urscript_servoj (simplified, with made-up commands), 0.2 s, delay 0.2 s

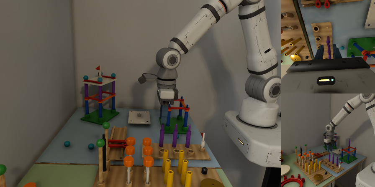R joints -18 20 116 0 44 16, 495 139 122, 0 0 -100, 2 -100 0, 30. Torso joints 404. Camera 585 856 433, 0 -96 -29, -100 -1 4
servoj([-0.3093, 0.3566, 2.0259, 0.0005, 0.7603, 0.2851])
rq_move(186)
set_torso([0.404])

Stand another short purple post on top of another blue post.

servoj([-0.3081, 0.3936, 2.0434, 0.0012, 0.7055, 0.2833])
